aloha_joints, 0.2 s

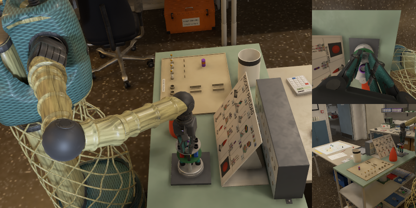R joints 140 78 20 123 -94 -67 156, 539 -473 196, 0 0 -100, -89 45 0, 19. Torso joints 795. Base. Camera 419 -1478 1349, 2 74 -67, 98 -14 -13
[2.436, 1.360, 0.353, 2.141, -1.632, -1.177, 2.730, 0.17, 0.795, 0.000, 0.000, 0.000]

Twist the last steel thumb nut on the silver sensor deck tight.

[2.436, 1.362, 0.361, 2.143, -1.630, -1.194, 2.662, 0.28, 0.795, 0.000, 0.000, 0.000]
